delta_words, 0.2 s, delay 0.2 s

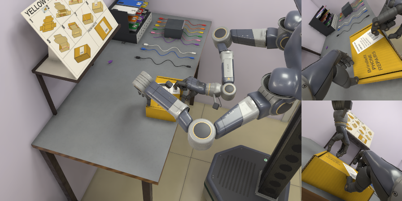R 113 923 924, -74 64 19, -62 -77 16, 25, tips 16 19 107, 16 75 108, 6 44 75, -10 41 66, -22 39 59. L -26 919 879, 0 100 -2, 0 -2 -100, 40, tips 15 -19 124, 21 -75 125, 4 -74 125, -12 -75 121, -27 -77 109. Base. Camera 1005, -1 73 69, 100 2 0

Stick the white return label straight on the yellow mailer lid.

R left 3 down 4 close 1t501501500i500500500m500500500r500500500l500500500 L down 9 tipaway 0 open 1t500500500i500500500m500500500r500500500l500499500 B500500500
